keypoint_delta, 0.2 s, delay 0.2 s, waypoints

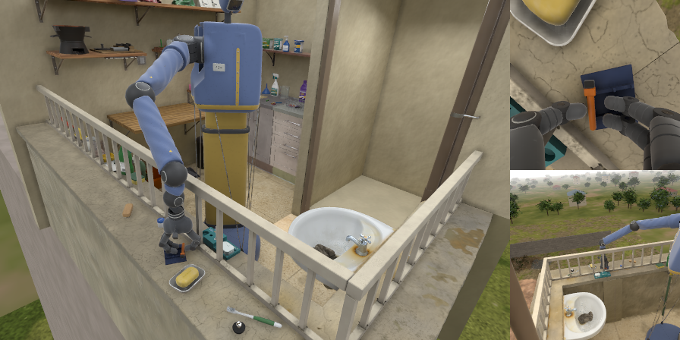R -258 857 987, 4 100 7, -100 4 -4, 25, tips 0 -24 159, 15 23 161, -15 23 160. Base. Camera 1693, 2 43 90, 100 -5 0

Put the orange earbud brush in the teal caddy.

R500502499493500500507499500t500506500i500495500m500495500 B500500500
